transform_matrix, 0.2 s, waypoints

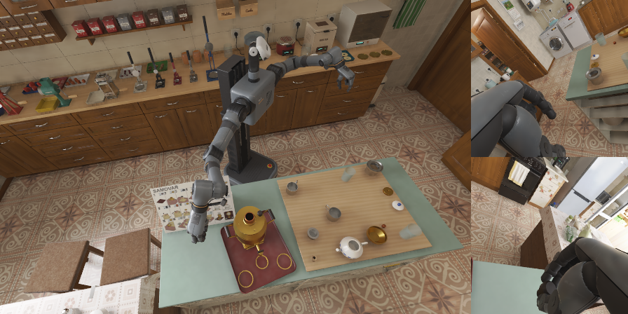R 319 -847 330, 0 -1 -100, 22 -97 1, 17, tips 17 29 123, 25 62 125, 6 63 124, -13 42 57. L 503 368 345, 18 -3 -98, -97 17 -18, 24, tips 16 -19 124, 26 -74 125, 6 -44 75, -13 -40 67. Base. Camera 651 -965 1238, -39 46 -80, 82 56 -8
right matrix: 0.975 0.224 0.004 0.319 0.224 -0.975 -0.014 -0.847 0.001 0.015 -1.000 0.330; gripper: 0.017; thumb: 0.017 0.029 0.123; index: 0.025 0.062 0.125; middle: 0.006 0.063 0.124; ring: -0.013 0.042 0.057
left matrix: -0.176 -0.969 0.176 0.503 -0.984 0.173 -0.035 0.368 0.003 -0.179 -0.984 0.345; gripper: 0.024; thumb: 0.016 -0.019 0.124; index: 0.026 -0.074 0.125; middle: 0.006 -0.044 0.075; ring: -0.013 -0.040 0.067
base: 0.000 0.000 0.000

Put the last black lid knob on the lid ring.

right matrix: 0.975 0.224 0.005 0.317 0.224 -0.975 -0.014 -0.848 0.002 0.015 -1.000 0.330; gripper: 0.002; thumb: 0.018 0.043 0.119; index: 0.024 0.055 0.123; middle: 0.006 0.057 0.121; ring: -0.013 0.041 0.058
left matrix: -0.176 -0.969 0.176 0.503 -0.984 0.173 -0.034 0.367 0.003 -0.179 -0.984 0.346; thumb: 0.016 -0.018 0.124; index: 0.026 -0.075 0.125; ring: -0.013 -0.040 0.068
base: 0.016 -0.001 -0.103
